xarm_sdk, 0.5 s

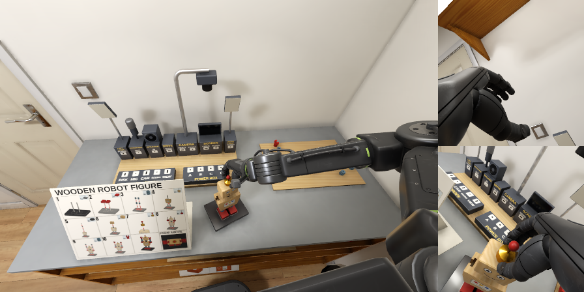R 422 -114 1084, -6 24 -97, 98 19 -1, 25, tips 11 20 105, 20 58 106, 5 58 105, -9 36 47, -18 36 43. L 461 362 1430, 78 -19 -59, -62 -13 -77, 50, tips 13 -8 104, 17 -71 106, 3 -70 105, -11 -71 102, -23 -72 92. Base. Head -12 48. Camera 129 -16 1600, 65 -14 -74, -21 -98 0
right.set_servo_cartesian([421.9, -114.2, 1084.1, -179.3, -14.1, 100.8])
right.set_gripper_position(265)
right.move_thumb(11.4, 20.1, 104.5)
right.move_index(19.9, 58.3, 105.9)
right.move_middle(4.6, 57.5, 105.5)
right.move_ring(-8.7, 36.2, 47.0)
right.move_little(-18.3, 35.5, 42.6)
left.set_servo_cartesian([460.6, 362.1, 1429.7, -127.5, -12.6, -94.0])
left.set_gripper_position(523)
left.move_thumb(12.5, -8.1, 104.3)
left.move_index(17.4, -70.7, 105.6)
left.move_middle(3.2, -69.8, 104.8)
left.move_ring(-10.6, -70.7, 102.2)
left.move_little(-23.1, -72.0, 91.7)
base.move(0.0, 0.0, 0.0)
head.move(-12.4, 48.0)

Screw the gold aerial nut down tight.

right.set_servo_cartesian([424.6, -114.6, 1085.8, -179.8, -14.7, 148.7])
right.set_gripper_position(308)
right.move_thumb(11.5, 18.4, 104.5)
right.move_index(19.8, 60.8, 105.9)
right.move_middle(4.6, 59.9, 105.5)
right.move_ring(-8.7, 35.2, 48.6)
right.move_little(-18.4, 34.5, 44.1)
left.set_servo_cartesian([461.3, 362.4, 1429.5, -127.5, -12.5, -94.0])
left.move_thumb(12.5, -8.2, 104.2)
left.move_index(17.9, -70.8, 105.6)
left.move_middle(3.2, -70.3, 105.3)
left.move_ring(-10.6, -71.0, 102.2)
left.move_little(-23.2, -72.0, 91.8)
base.move(0.0, -0.1, 0.0)
